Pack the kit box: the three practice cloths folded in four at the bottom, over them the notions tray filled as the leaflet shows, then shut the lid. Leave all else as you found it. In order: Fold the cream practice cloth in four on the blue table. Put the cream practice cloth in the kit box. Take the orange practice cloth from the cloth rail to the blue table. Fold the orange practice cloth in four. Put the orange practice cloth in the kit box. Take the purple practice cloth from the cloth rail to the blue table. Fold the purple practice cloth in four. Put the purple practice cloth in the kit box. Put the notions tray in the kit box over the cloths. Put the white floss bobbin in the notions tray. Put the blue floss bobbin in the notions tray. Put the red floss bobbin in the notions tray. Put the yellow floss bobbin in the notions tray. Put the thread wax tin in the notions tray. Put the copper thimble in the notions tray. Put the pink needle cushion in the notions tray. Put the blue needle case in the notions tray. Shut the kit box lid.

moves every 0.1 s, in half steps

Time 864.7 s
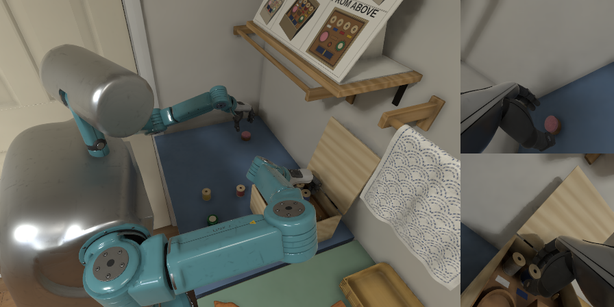C542 R564673398534594508591465520034t515522624i521571625m504572625e530609321 L519674494510599510429514431061t515491624i521415625m504415625e428655470

R498478498
R498472498t500498500i500502500m500501500
R494466499i500501500e498474498
R494470499m500501500
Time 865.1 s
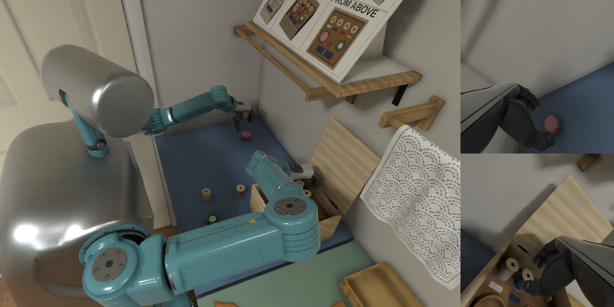C542 R564666398534594508591465520037t515521624i521573625m504573625e530606320 L519674494510599510429514431061t515491624i521415625m504415625e428655470

hold
R500496500
hold
hold
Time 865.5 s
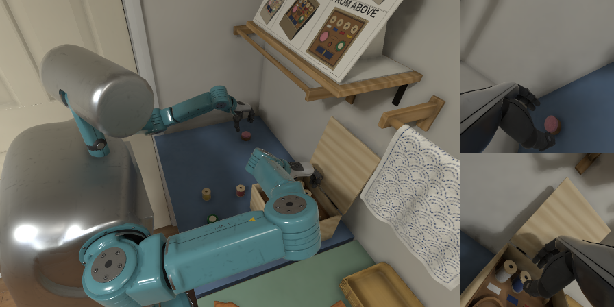C542 R563665398534594508591465520038t515521624i521573625m504573625e530604320 L519674494510599510429514431061t515491624i521415625m504415625e428655470

R489490504500496500500t500499500i500501500m500501500
R477480507500494500500t500498500i500502500m500503500
R461470510500490502500i500502500m500502500
R450466515499488504500t500498500i500502500m500502500
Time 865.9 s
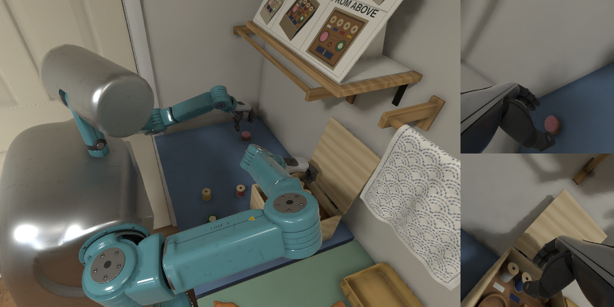C542 R557661400533594510590466525041t515519624i521575625m504575626e530602320 L519674494510599510429514431061t515491624i521415625m504415625e428655470

R443474520499488504500t501498500i500502500
R438488524498488502500t501498500i500502500m500502500e492484518
R436498526498488502500t500498500e489488527
R438500527498490502500t500498500i500502500m500502500
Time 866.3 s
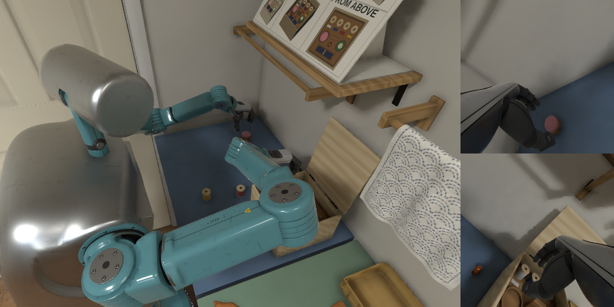C542 R544658405530595512589468533045t515517624i521577625m504577626e528598323 L519674494510599510429514431061t515491624i521415625m504415625e428655470

R437504530498492502500i500501500
R437506530498492502500t500498500i500501500
R437506530498490502500i500501500
R438508527498490502500m500501500e485502536
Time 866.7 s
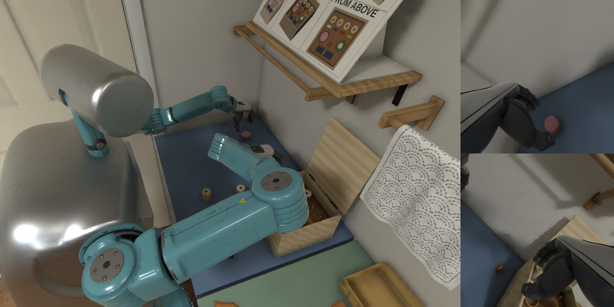C542 R531659411528595512587469539048t515515624i521578625m504578626e526599331 L519674494510599510429514431061t515491624i521415625m504415625e428655470

R438512527500490502500t500499500i500501500e483502536
R440518527500490502500t500499500i500501500m500501500e483506536
R443528522498492502500i500501500
R451542519498492502500t500499500i500501500m500501500
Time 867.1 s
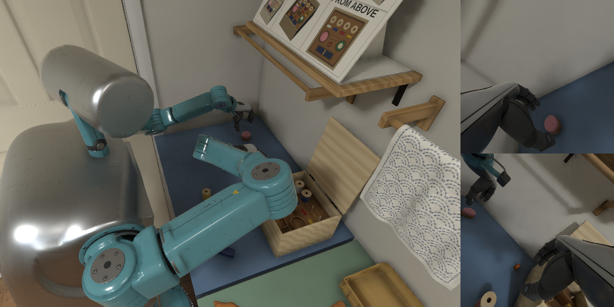C542 R519664416526596513584471545050t515514624i521579625m504579626e522601339 L519674494510599510429514431061t515491624i521415625m504415625e428656470

R461550517498492502500i500501500
R468558513498492502500e497562517
R481564508e503584505
R491568504e502594498
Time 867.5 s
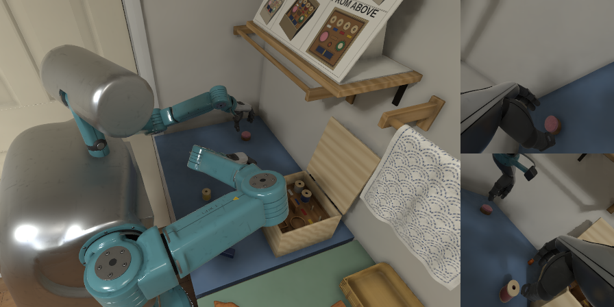C542 R513677419524596514583472549051t515514624i521580625m504580626e521613343 L519674494510599510429514431061t515491624i521415625m504415625e428656470

R497570503e498592492
R498568500t500501500i500499500m500499500e494578493
R500554500e494560491
R502538500i499500500e494548491
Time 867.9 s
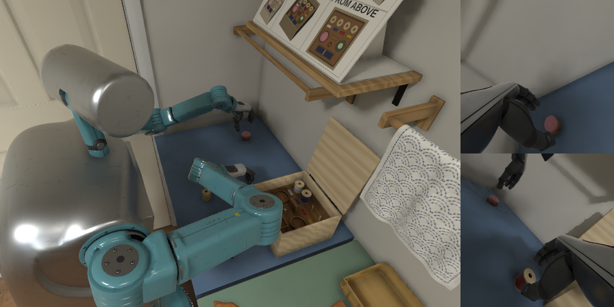C542 R513689419524596514583472549050t515514624i521579625m504579626e520629342 L519674494510599510429514431061t515491624i521415625m504415625e428655470

R500526500t500505500i500497500m500498500
R500520500t500501500i500499500m500499500
R500516500t500504500i500497500m500498500
R500514500t500499500i500499500m500499500
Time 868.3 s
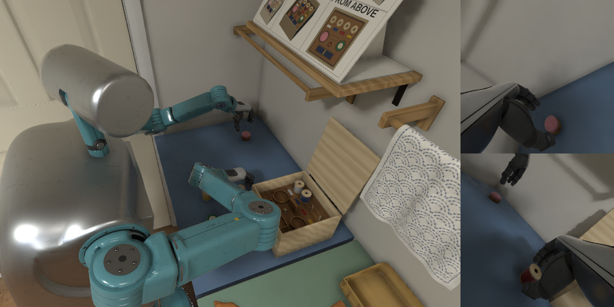C542 R513693419524596514583472549045t515517624i521577625m504578626e519634341 L519674494510599510429514431061t515491624i521415625m504415625e428655470

R500510500
R500508500t500499500
hold
hold
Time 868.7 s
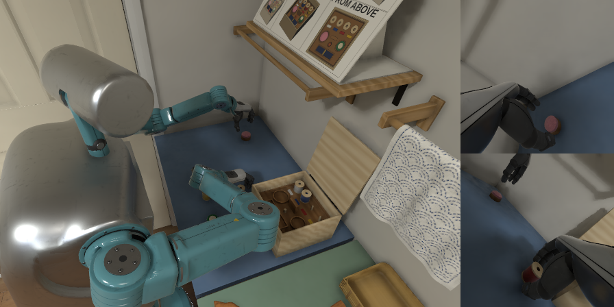C542 R513695419524596514583472549046t515516624i521577625m504577626e519635341 L519674494510599510429514431061t515491624i521415625m504415625e428655470

hold
Rt500501500i500499500m500499500
Rt500506499i500497499m500498499
Rt500502500i500498500m500497500
Rt500503500i500498500m500498500
Rt501508499i500495500m500497500
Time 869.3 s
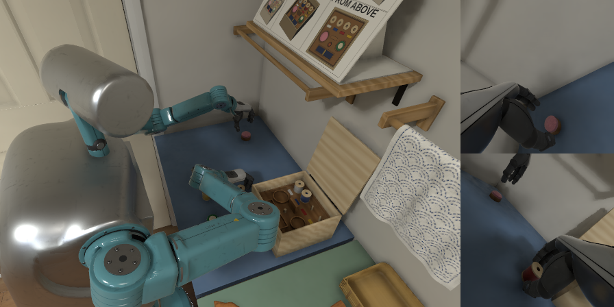C542 R513695419524596514583472549039t515520624i521574625m504574625e519635341 L519674494510599510429514431061t515491624i521415625m504415625e428655470

Rt500502500i500499500m500499500
Rt500505499i500497499m500497499
Rt500498500i500501500m500499500
Rt500504500i500497500m500498500
Rt500498501i500501501
Rt500502500i500499500
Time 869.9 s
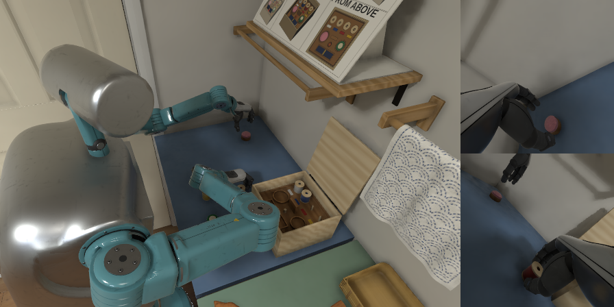C542 R513695419524596514583472549031t515524624i521571625m504571625e519635341 L519674494510599510429514431061t515491624i521415625m504415625e428655470

Rt500498500
Rt500499500i500499500
Rt500504500i500498500m500499500
Rt500501500i500499500m500498500
Rt500501500m500499500
Rt500506498i500496499m500498499
Rt501513497i500492499m500496499
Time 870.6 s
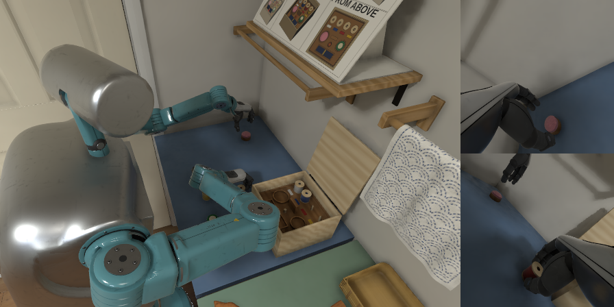C542 R513695419524596514583472549028t515526624i521569625m504570625e519635341 L519674494510599510429514431061t515491624i521415625m504415625e428655470

Rt501514497i500491499
Rt501513497i500492498m500495499
Rt501513497i499490498m500494499
Ri499490497
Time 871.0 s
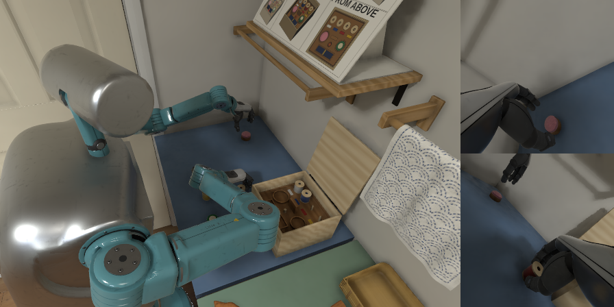C542 R513695419524596514583472549025t516528624i521568625m504569625e519635341 L519674494510599510429514431061t515491624i521415625m504415625e428655470

hold
hold
hold
hold
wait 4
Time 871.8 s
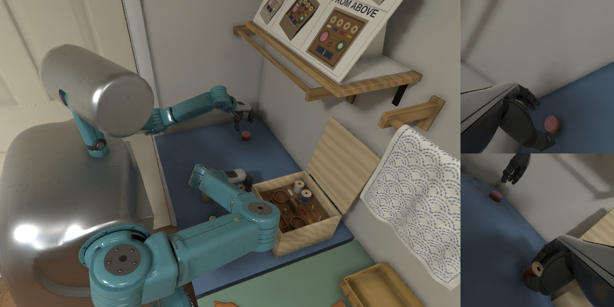C542 R513695419524596514583472549025t516528624i521567625m504568625e519635341 L519674494510599510429514431061t515491624i521415625m504415625e428655470

R500486500
R500470500
R500450500
R500438500e510464500
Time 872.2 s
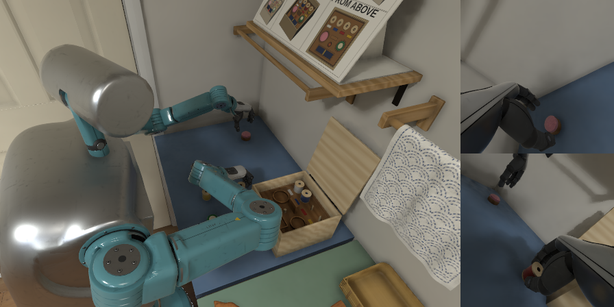C542 R513689419524596514583472549025t516528624i521567625m504568625e520633340 L519674494510599510429514431061t515491624i521415625m504415625e428655470

R502432500500502500500e510460500
R503432497500504500500e508462498
R507434494500506500500e507464496
R510434492500506500500e509464494
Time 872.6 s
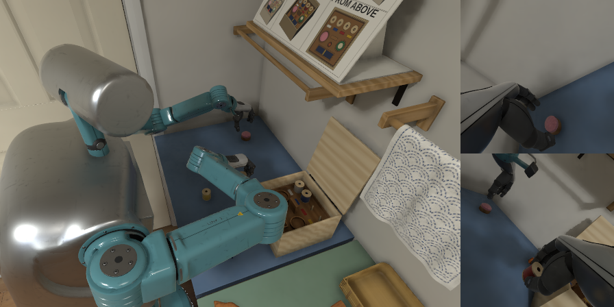C542 R514675418524596514584472547025t516528624i521567625m504568625e522625340 L519674494510599510429514431061t515491624i521415625m504415625e428655470

R518438488502508498500e510468492
R525444482502510498500e513470485
R535454474501510496500
R542464467501510496500
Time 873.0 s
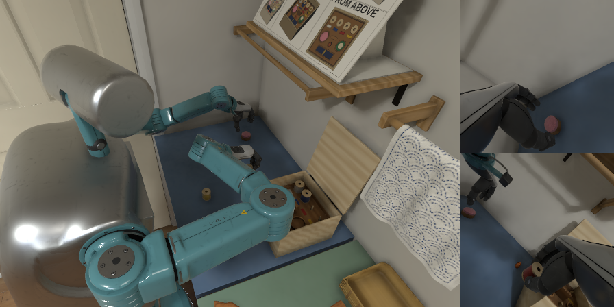C542 R519663415527595513586470541025t516528624i521567625m504568625e524618337 L519674494510599510429514431061t515491624i521415625m504415625e428656470

R547474463501510496500
R551480462501510496500t500515496i499492498
R553486462501510496500
R553492460502510498500e517488455
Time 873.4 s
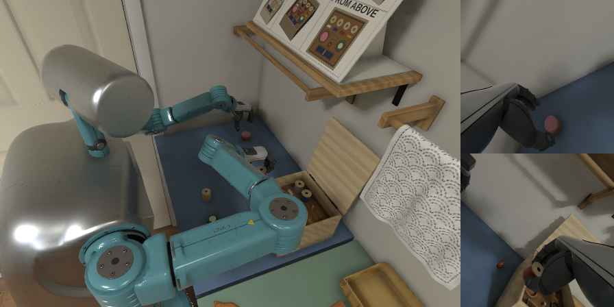C542 R529658407531594512588467534025t515528624i521567625m504568625e528616328 L519674494510599510429514431061t515491624i521415625m504415625e428656470

R553496462502510498500
R555500462501510496500
R555502462499508496500
R555502462500508498500
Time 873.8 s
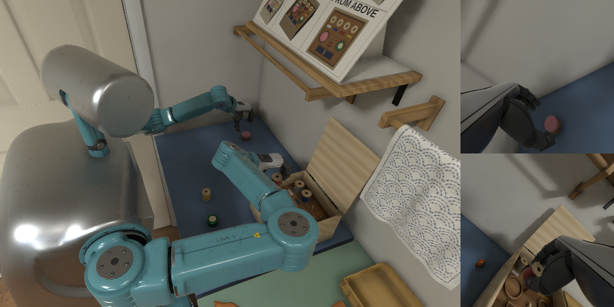C542 R541658398533594511589465528025t515528624i521567625m504568625e531615319 L519674494510599510429514431061t515491624i521415625m504415625e428656470

R556500464502510498500
R556500466502510498500e506494462
R556504466501508496500e506494460
R556510467
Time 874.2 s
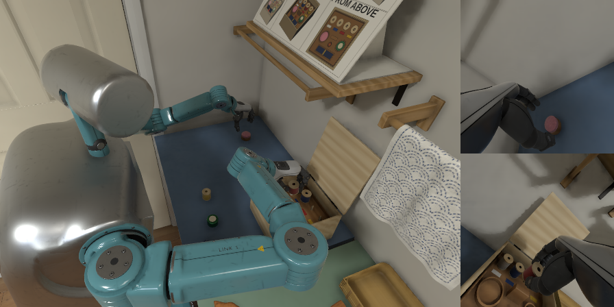C542 R553658391536593509590463522025t515528624i521567625m504568625e533615310 L519674494510599510429514431061t515491624i521415625m504415625e428655470

R557520471500504498500
R557526478500506498500
R549536492
R543542501
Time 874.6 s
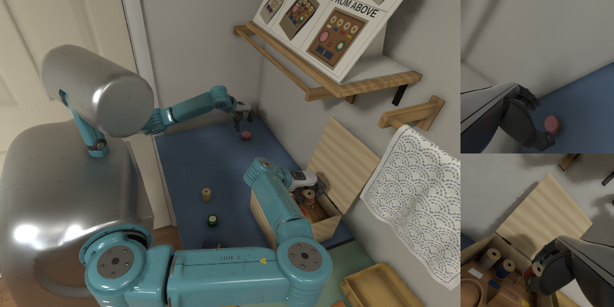C542 R564663386537592508590462519025t515528624i521567625m504568625e533618305 L519674494510599510429514431061t515491624i521415625m504415625e428655470

R532540507
R520530506e499510506
R507516505
hold
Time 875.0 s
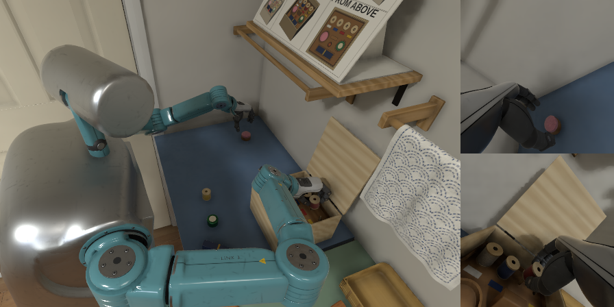C542 R569670387537592508590462520025t515528624i521567625m504568625e533621306 L519674494510599510429514431061t515491624i521415625m504415625e428656470

hold
hold
hold
R498500502499500504500
R499500504497500507500
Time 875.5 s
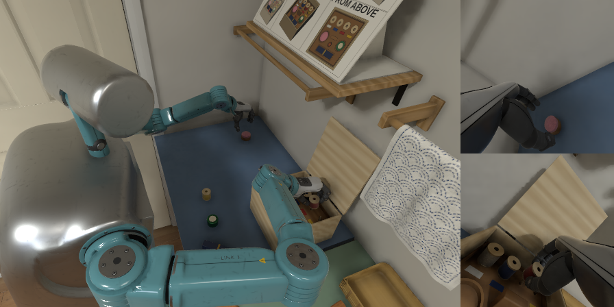C542 R569670388536593507591464520025t515528624i521567625m504568625e533621307 L519674494510599510429514431061t515491624i521415625m504415625e428656470

R501500506497500507500
R501504504497500505500
R500506500
R500508498t502514496m501494498
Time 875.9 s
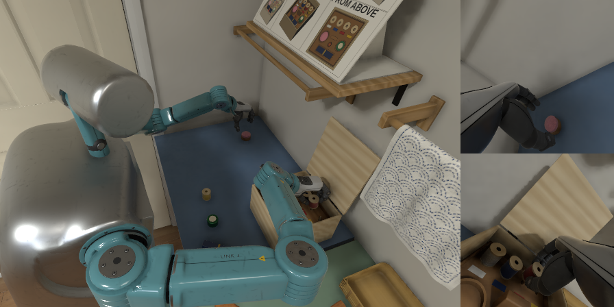C542 R569671388533594506592466520025t515528624i521567625m504568625e533621308 L519674494510599510429514431061t515491624i521415625m504415625e428656470

R500510498
R500510500
R500510502
hold
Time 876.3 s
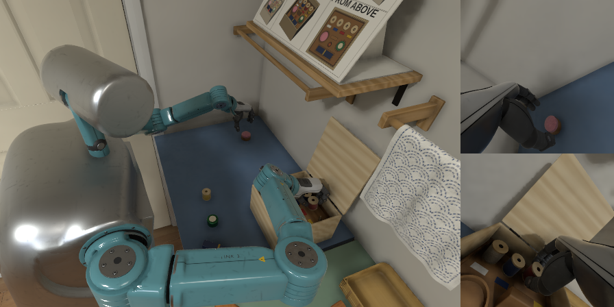C542 R569673388533594506592466520025t515528624i521567625m504568625e533622308 L519674494510599510429514431061t515491624i521415625m504415625e428656470

R500504500
hold
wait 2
Rt500507498i500496499m500497499
Rt500499500i500499500m500499500
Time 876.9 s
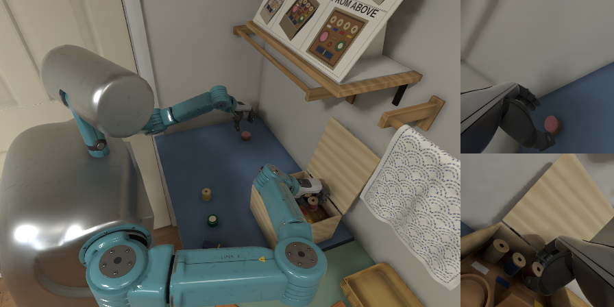C542 R569673388533594506592466520025t515527624i521567625m504568625e533622308 L519674494510599510429514431061t515491624i521415625m504415625e428656470

Ri500501500m500501500
Rt500499500i500502500m500502500
Ri500502500m500502500
hold
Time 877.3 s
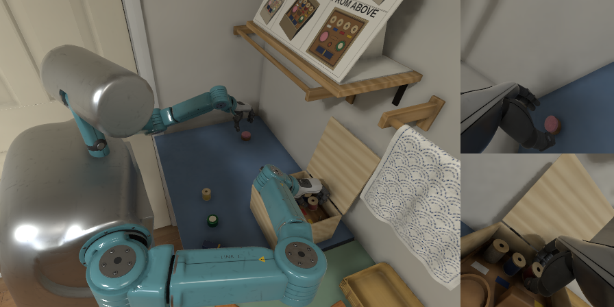C542 R569673388533594506592466520029t515525624i521569625m504570625e533622308 L519674494510599510429514431061t515491624i521415625m504415625e428656470

Rt500498500i500502500m500502500
hold
Rt500498500i500501500
Rt500498500
R498498500
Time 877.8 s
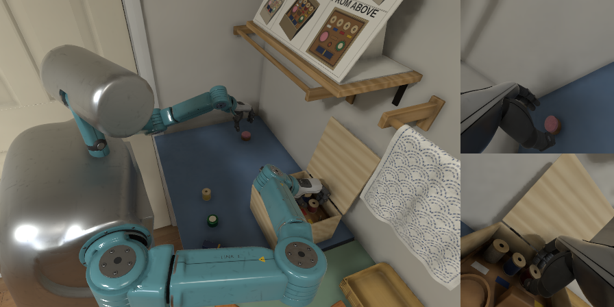C542 R569673388533594506592466520033t515523624i521571625m504572625e533622308 L519674494510599510429514431061t515491624i521415625m504415625e428656470

Ri500501500
R498496500
R500492498
R500486498t500499500
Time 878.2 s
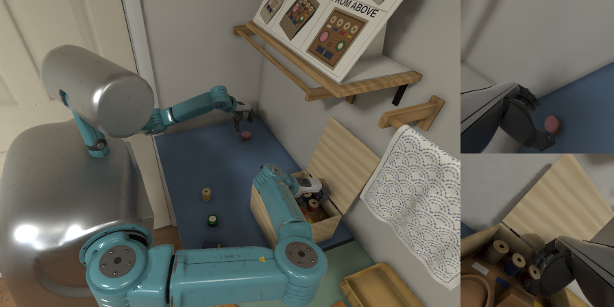C542 R568672388533594506592466520034t515522624i521572625m504572625e533622308 L519674494510599510429514431061t515491624i521415625m504415625e428656470

R500480498
R498472500t500498500i500502500m500501500
R496464501e502476498
R496468501m500501500
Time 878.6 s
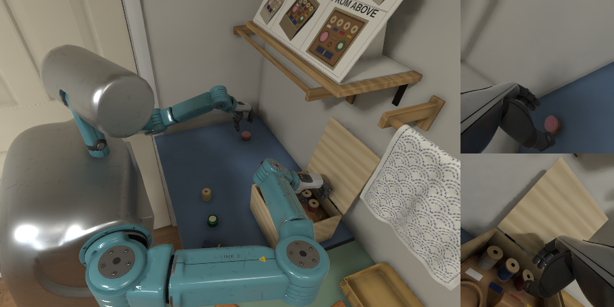C542 R568667388533594506592466520037t515521624i521573625m504573625e533619307 L519674494510599510429514431061t515491624i521415625m504415625e428656470

hold
hold
hold
R486490503500496502500t500499500m500501500
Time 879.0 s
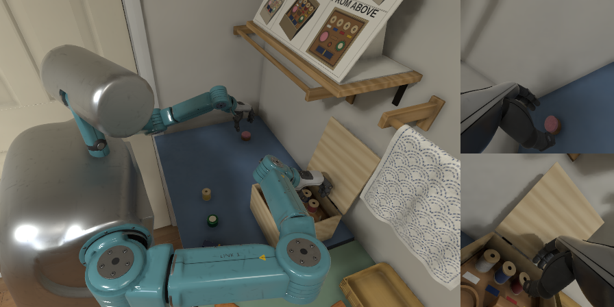C542 R568665388533594506592466520038t515520624i521574625m504573625e533617307 L519674494510599510429514431061t515491624i521415625m504415625e428656470

R471480506500490502500t500498500i500502500m500503500
R455470512500484502500m500502500
R444468516500478502500t500497500i500502500m500502500
R436474518500476502500
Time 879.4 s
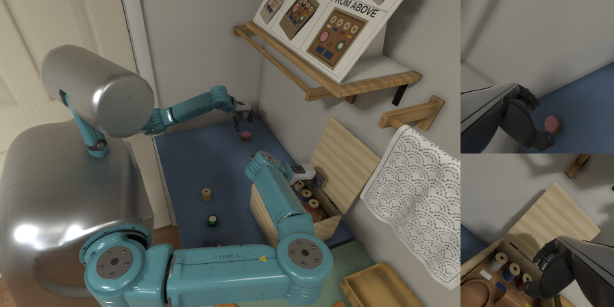C542 R559659391531595510590467530042t515518624i521576625m504575625e533615306 L519674494510599510429514431061t515491624i521415625m504415625e428656470

R432488519500476502500i500502500m500502500e500488500
R431496523500474502500e499490506
R432500527498474502500t501499500
R432502527498474502500
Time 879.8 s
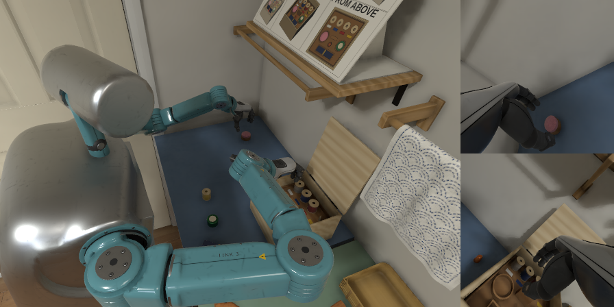C542 R545658395528595515583468546045t515517624i521577625m504577625e533613307 L519674494510599510429514431061t515491624i521415625m504415625e428656470

R432504527498474502500t500498500i500501500m500501500
R432504527498476502500
R432504527498476502500i500501500m500502500e497498523
R432504525500474502500i500501500e496496521
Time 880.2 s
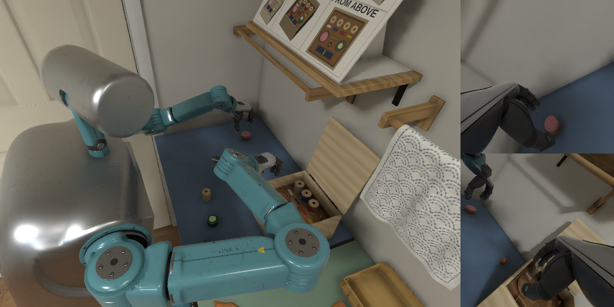C542 R530658401523595519574470561048t515515624i521578625m504578625e533614311 L519674494510599510429514431061t515491624i521415625m504415625e428655470

R431504523500474502500t500499500i500501500
R431506523498474502500
R431508521498474502500i500501500
R430512519498476502500
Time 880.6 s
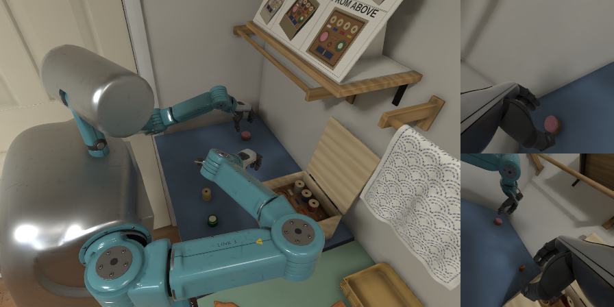C542 R515660406518596522561471574050t515515624i521579625m504579625e532614316 L519674494510599510429514431061t515491624i521415625m504415625e428656470

R432516517500476500500
R432522517500476500500e494508528
R432526517498476502500t500499500m500501500
R433528514498476502500
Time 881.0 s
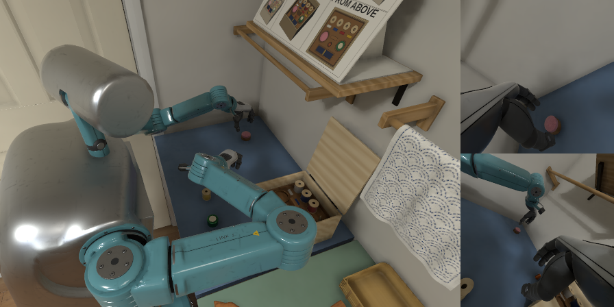C542 R501664410514596524548472583050t515514624i521579625m504580625e530616322 L519674494510599510429514431061t515491624i521415625m504415625e428656470

R435532514500476500500
R441538513500476500500
R445544512500476502500
R451552508500480502500e490532519
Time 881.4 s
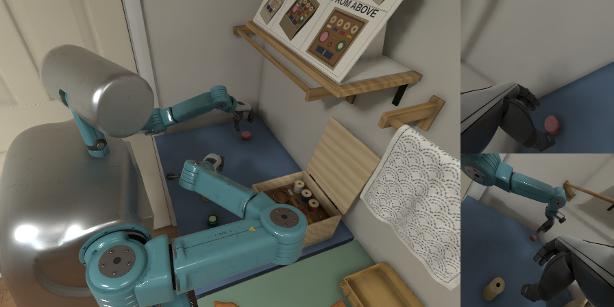C542 R488672413509596526532472590051t515514624i521579625m504580625e528623327 L519674494510599510429514431061t515491624i521415625m504415625e428656470

R459560507500486500500e488536519
R472566504500490500500e486542513
R484568501500494500500m500499500e488546503
R494556499e491538498
